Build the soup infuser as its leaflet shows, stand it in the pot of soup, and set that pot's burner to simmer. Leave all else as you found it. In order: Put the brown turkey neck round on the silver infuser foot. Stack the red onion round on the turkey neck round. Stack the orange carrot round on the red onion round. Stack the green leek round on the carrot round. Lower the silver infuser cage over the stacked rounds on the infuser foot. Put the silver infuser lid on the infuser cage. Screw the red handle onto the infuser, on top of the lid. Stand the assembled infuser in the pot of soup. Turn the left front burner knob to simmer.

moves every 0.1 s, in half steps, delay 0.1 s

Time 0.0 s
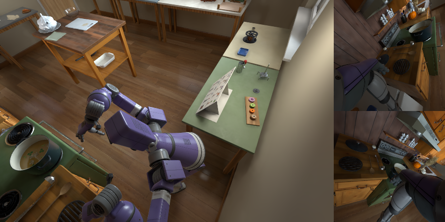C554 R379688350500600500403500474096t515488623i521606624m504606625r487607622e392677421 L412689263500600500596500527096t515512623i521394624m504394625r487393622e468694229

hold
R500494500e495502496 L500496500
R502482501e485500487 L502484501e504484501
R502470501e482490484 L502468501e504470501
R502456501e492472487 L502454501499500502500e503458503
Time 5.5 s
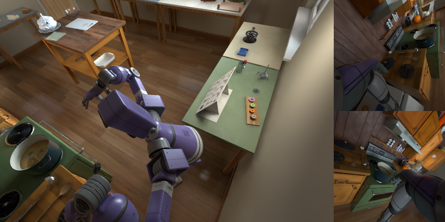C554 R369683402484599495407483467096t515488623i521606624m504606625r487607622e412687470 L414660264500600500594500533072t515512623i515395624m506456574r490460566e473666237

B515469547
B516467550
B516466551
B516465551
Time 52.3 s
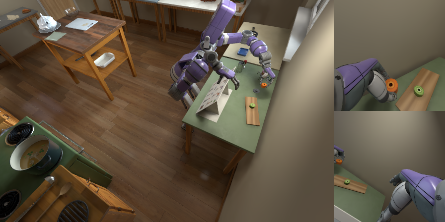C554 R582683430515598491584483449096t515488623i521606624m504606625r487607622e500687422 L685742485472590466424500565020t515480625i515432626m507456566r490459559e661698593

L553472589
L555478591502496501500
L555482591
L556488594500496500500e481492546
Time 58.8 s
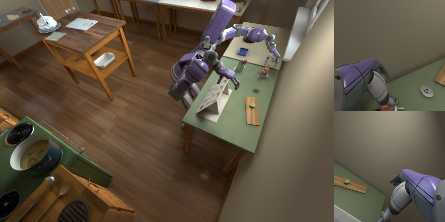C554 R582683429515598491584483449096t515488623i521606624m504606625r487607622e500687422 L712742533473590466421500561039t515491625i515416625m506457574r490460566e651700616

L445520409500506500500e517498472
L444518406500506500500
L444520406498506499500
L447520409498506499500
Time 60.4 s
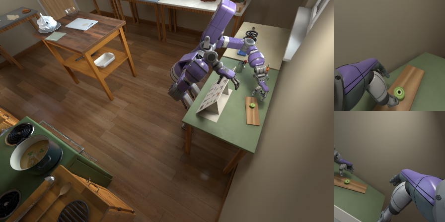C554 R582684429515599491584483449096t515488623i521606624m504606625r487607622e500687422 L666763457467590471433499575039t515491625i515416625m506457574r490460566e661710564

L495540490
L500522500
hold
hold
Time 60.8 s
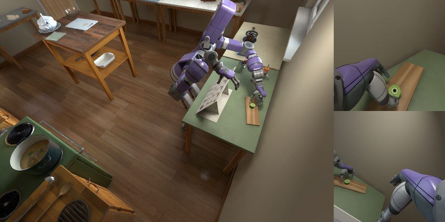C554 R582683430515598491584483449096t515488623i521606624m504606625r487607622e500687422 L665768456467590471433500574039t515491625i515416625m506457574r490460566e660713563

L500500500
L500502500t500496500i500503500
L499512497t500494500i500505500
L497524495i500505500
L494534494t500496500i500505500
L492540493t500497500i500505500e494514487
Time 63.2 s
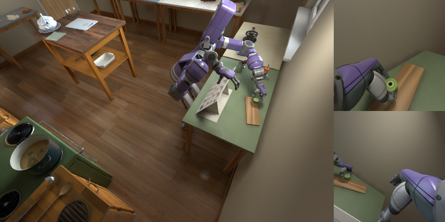C554 R582683429515598491584483449096t515488623i521606624m504606625r487607622e500687422 L668763462468590470432500574021t515479625i515429625m507456567r490459559e662708571

L550446579499494502500
L549450581501496503500
L551448582502496501500
L550450579500494500500
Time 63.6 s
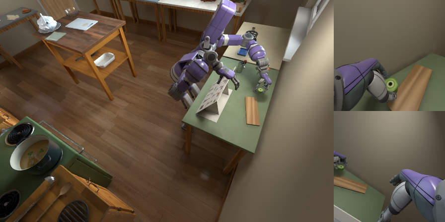C554 R582683430515598491584483449096t515488623i521606624m504606625r487607622e500687422 L679751479469590469429500571021t515479625i515429625m507456567r490459559e662702587

L551452582500494500500
L554456585500494500500e484476562
L553462584500494500500
L554468587500494500500
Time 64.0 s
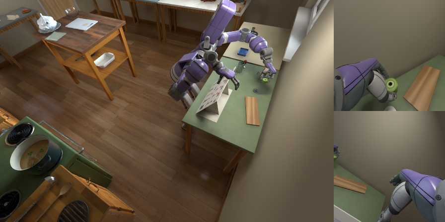C554 R582683430515598491584483449096t515488623i521606624m504606625r487607622e500686422 L690741497471590467426500567021t515479625i515429625m507456567r490459559e659698601

L555474589502494501500
L556482587502494501500
L558486592500494500500
L556494592500496500500
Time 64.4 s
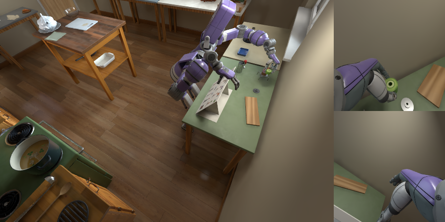C554 R582683430515598491584483449096t515488623i521606624m504606625r487607622e500687422 L703736516472590466423500564021t515479625i515429625m507456567r490459559e655697611

L556498592500496500500e484492529
L558498592500494500500e486494523
L557496590502494501500e492502512
L553498584502494501500e493500508
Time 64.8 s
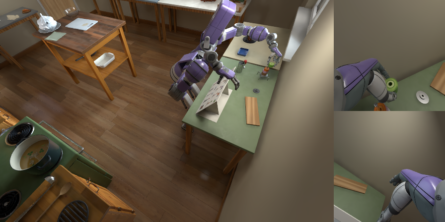C554 R582683430515598491584483449096t515488623i521606624m504606625r487607622e500687422 L715734536473590465421500561021t515479625i515429625m507456567r490459559e652697615

L546500574500494500500
L538498559
L524500537
L511502518
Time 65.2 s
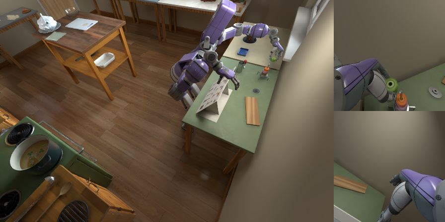C554 R582683430515598491584483449096t515488623i521606624m504606625r487607622e500687422 L725734551474590464419500558021t515479625i515429625m507456567r490459559e652697615

L504500506503498499500
hold
hold
L487502487
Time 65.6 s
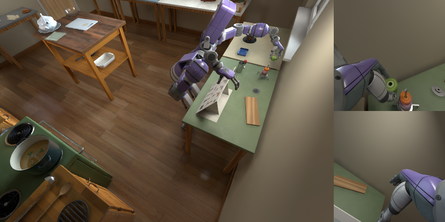C554 R582683430515598491584483449096t515488623i521606624m504606625r487607622e500687422 L726734552475590465418500558021t515479625i515429625m507456567r490459559e652697615

L474504475
L464504467
L462504469
L470508476
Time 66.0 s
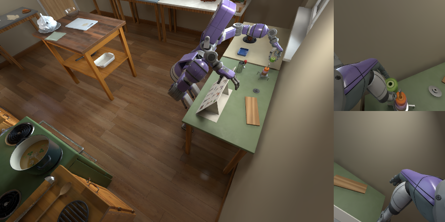C554 R582683430515598491584483449096t515488623i521606624m504606625r487607622e500687422 L720735547475590465418500558021t515479625i515429625m507456567r490459559e650697618

L485512487
L496516494
L498516499
L500516500
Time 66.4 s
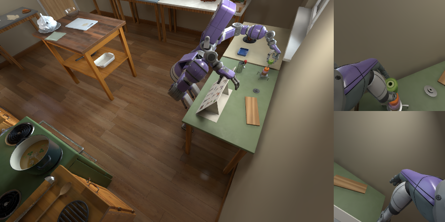C554 R582683430515598491584483449096t515488623i521606624m504606625r487607622e500687422 L717738544475590465418500557021t515479625i515429625m507456567r490459559e649698619

L500520500
L500534500
L500544500
L500542500
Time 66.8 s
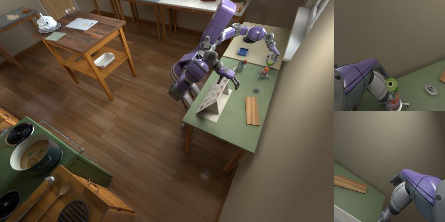C554 R582683430515598491584483449096t515488623i521606624m504606625r487607622e500687422 L717744544475590465418500558021t515479625i515429625m507456567r490459559e649700619

L500536500
L500526500
L500520500e503498497
hold
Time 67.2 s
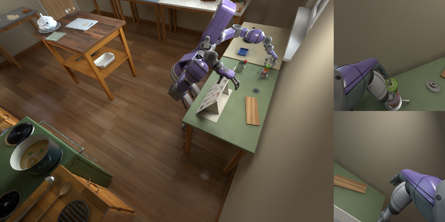C554 R582683430515598491584483449096t515488623i521606624m504606625r487607622e500687422 L717751544475590465418500558021t515479625i515429625m507456567r490459559e650701619

L500502500
hold
hold
Lt501496499i500505499
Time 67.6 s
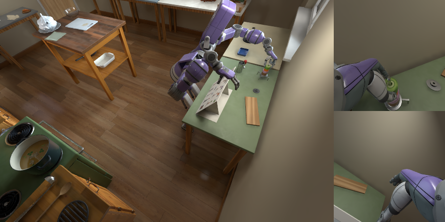C554 R582683430515598491584483449096t515488623i521606624m504606625r487607622e500687422 L717752544475590465418500558021t515479625i515429625m507456567r490459559e650701618

Lt500499500i500502500
Lt500501500i500499500
Lt500501500i500498500
Lt500502500i500498500
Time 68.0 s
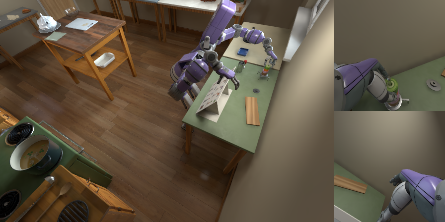C554 R582683430515598491584483449096t515488623i521606624m504606625r487607622e500687422 L717752544475590465418500558024t515480625i515427625m507456567r490459559e650701619

Lt500502500i500498500
Lt500505500i500496500m500500501r500500501
Lt500503500i500496500m500500504r500501504
Lm500500505r500501505
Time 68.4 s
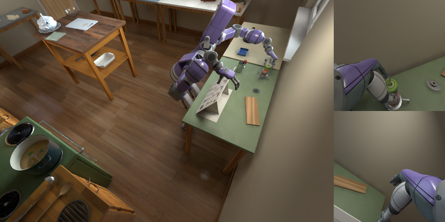C554 R582683430515598491584483449096t515488623i521606624m504606625r487607622e500687422 L717752544475590465418500558029t515484625i515423625m507457568r490459560e650701619

Lm500500505r500501505
hold
Lm500500502r500500502
hold
Lr500500501
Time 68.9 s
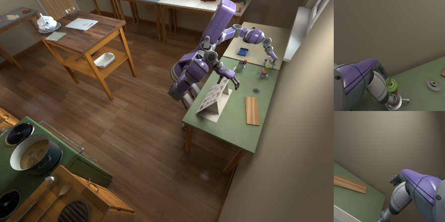C554 R582683430515598491584483449096t515488623i521606624m504606625r487607622e500687422 L717752544475590465418500558030t515484625i515422625m507457574r490460566e650701619

hold
L501498503
L504484508
L508466513
L514446521
L519428525
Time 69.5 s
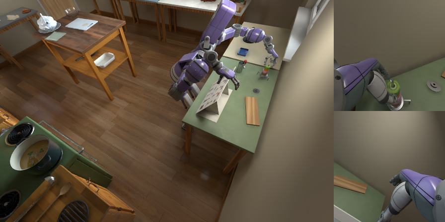C554 R582683430515598491584483449096t515488623i521606624m504606625r487607622e500687422 L718745547475590465418500558030t515484625i515422625m507457574r490460566e649699619

L520412528
L516404522
L510408514
L504418506
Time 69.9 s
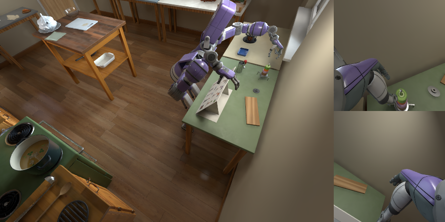C554 R582683430515598491584483449096t515488623i521606624m504606625r487607622e500687422 L722725552475590464418500558030t515484625i515422625m507457574r490460566e650695618

L502438501
L501456498e504478493
L500478500e501484498
Le497496501
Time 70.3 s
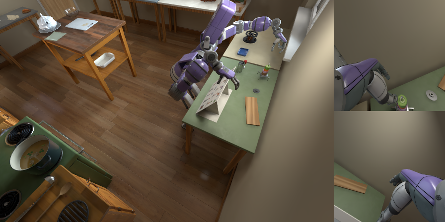C554 R582683430515598491584483449096t515488623i521606624m504606625r487607622e500687422 L722715552475590465418500558030t515484625i515422625m507457574r490460566e651691616

hold
hold
hold
B501504504
B504512510
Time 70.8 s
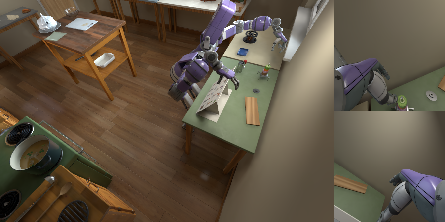C554 R583683430515598491584483449096t515488623i521606624m504606625r487607622e501687422 L722715553475590465418500557030t515484625i515422625m507457574r490460566e651691617

B507520517
B509526522
B510530524
B510531525
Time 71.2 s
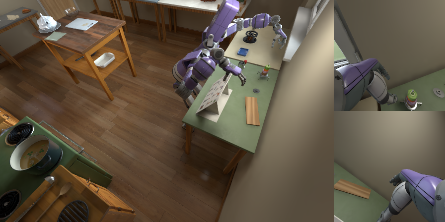C554 R598683440515598492587483454096t515488623i521606624m504606625r487607622e517687427 L730715571477590463415500552030t515484625i515422625m507457574r490460566e655691630

B509530525
L500500500 B508525521
B506518515
B503510509
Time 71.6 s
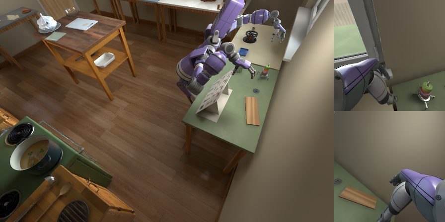C554 R614683451516599493590483460096t515488623i521606624m504606625r487607622e533687433 L737716591479590461412500547030t515484625i515422625m507457574r490460566e658691645

hold
L495498496500500500500
hold
L502500501
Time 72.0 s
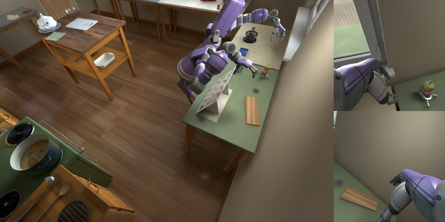C554 R614683451516598493590483460096t515488623i521606624m504606625r487607622e534687434 L736715591480590461411500546030t515484625i515422625m507457574r490460566e658691646

hold
hold
hold
L489504496500506500500t500502500i500498500
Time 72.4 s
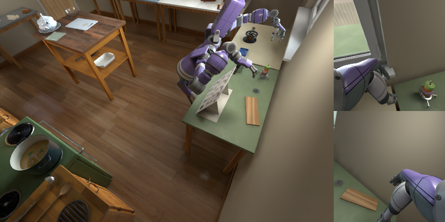C554 R614683452516598493590483460096t515488623i521606624m504606625r487607622e534687434 L737715591480590461411500546030t515484625i515422625m507457574r490460566e658691646

L477510493500512500500t500507500i500492500
L461518490500520500500t500513500i500487500
L448522485500526500500t500514500i500486500
L439526480500532500500
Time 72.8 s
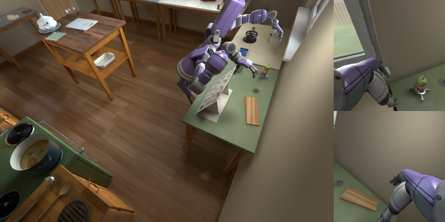C554 R614683452516598493590483460096t515488623i521606624m504606625r487607622e534687434 L728719589475590465419500558047t515496625i515410626m507457574r490460566e655692649

L437528480499534502500
L435528479499534502500
L433528478500534500500
L435528479500534500500
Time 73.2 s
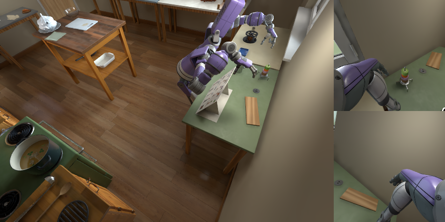C554 R614683452516598493590483460096t515488623i521606624m504606625r487607622e534687434 L714725585467590473436500577054t515501625i515406626m507457574r490460566e652695652

L433530478499536502500
L433530478499536502500
L433528480499534502500
L435528481500534500500
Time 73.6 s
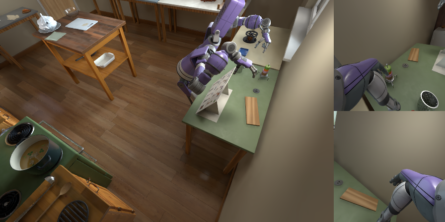C554 R614683452516598493590483460096t515488623i521606624m504606625r487607622e534687434 L699731581460590482459500591054t515501625i515406626m507457574r490460566e650696654

L435528479500534500500
L432528476499536502500
L432528478499536502500
L433532478500534500500e506500496
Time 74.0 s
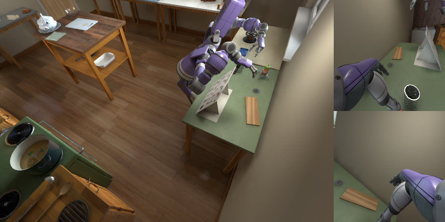C554 R614683452516598493590483460096t515488623i521606624m504606625r487607622e534687434 L684737577457590493484500599054t515501625i515406626m507457574r490460566e650698654

L435534479500532500500
L443546481500528500500
L456560486499522502500
L475556492499514502500
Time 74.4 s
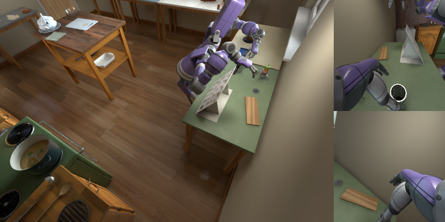C554 R614683452516598493590483460096t515488623i521606624m504606625r487607622e534687434 L672748573456590502505500600054t515501625i515406626m507457574r490460566e651700653

L492540498
L498522499
hold
hold
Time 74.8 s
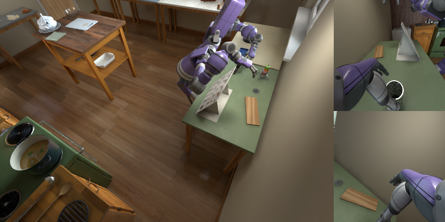C554 R614683452516598493590483460096t515488623i521606624m504606625r487607622e534687434 L671753573456590503507500600054t515501625i515406626m507457574r490460566e652701652

hold
L498510499t500496500i500504500
L494522498
L492530499i500504500
L492532499t500496500i500504500
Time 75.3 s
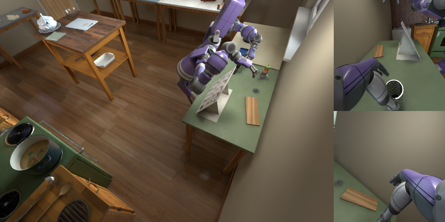C554 R614683452516598493590483460096t515488623i521606624m504606625r487607622e534687434 L670756573456590503507500600049t515497625i515410626m507457574r490460566e652702652

L492528498i500504500
L492524498t500496500i500504500
Lt500497500i500504500
L500504500t500497500i500504500
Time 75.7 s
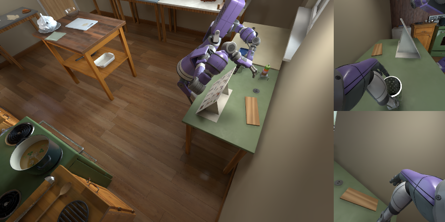C554 R614683452516598493590483460096t515488623i521606624m504606625r487607622e534687434 L668762572456590503507500600043t515493625i515414626m507457574r490460566e652704652

Lt500497500i500504500
Lt500501500i500504500
Li500505500
Li500505500
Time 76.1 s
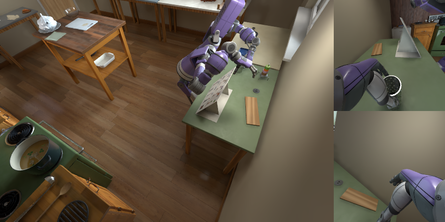C554 R614683452516598493590483460096t515488623i521606624m504606625r487607622e534687434 L668762572456590503507500600040t515493625i515419626m507457574r490460566e652704652

Lt500501500i500505500
Li500505500
Lt500496500
Lt501489500i501510499m500500498r500499498
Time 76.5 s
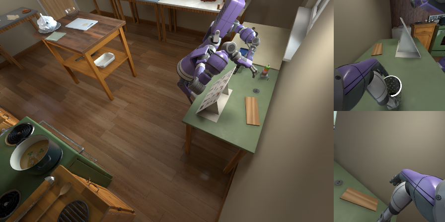C554 R614683452516598493590483460096t515488623i521606624m504606625r487607622e534687434 L668762572456590503507500600039t515494625i515424626m507457574r490460566e652704652

L500498500t501482499i502515497m500500497r500500497
L500482500t501482499i502516497m500500497
L504460499500498500500t501481498i502518496m500500497r500500497
L514440496500492500500t501481498m500500497r500500497
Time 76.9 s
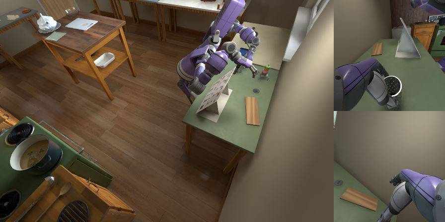C554 R614683452516598493590483460096t515488623i521606624m504606625r487607622e534687434 L668759572456590503507500600036t515492625i515425626m507457571r490460563e651703653

L528430490500486500500m500500497
L547430486500478500500m500500497r500500497
L561440482500470500500e508482494
L567450482500466500500m500500497r500499497e512484489
